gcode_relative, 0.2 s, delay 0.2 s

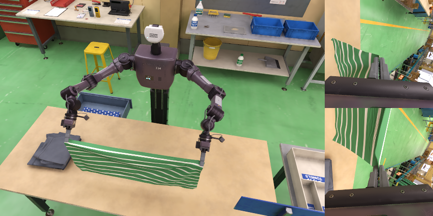R 740 -387 1177, 76 -1 -64, 61 33 72, 2. L 750 386 1178, 76 -1 -65, 65 0 76, 2. Base. Camera 1377 275 2217, -69 -12 -72, -18 98 1

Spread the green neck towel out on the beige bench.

T1 G91 G1 X0.0 Y0.0 Z0.0 A0.0 B0.0 C0.0 S0.0
T2 G91 G1 X0.0 Y0.0 Z0.0 A0.0 B0.0 C0.0 S0.0
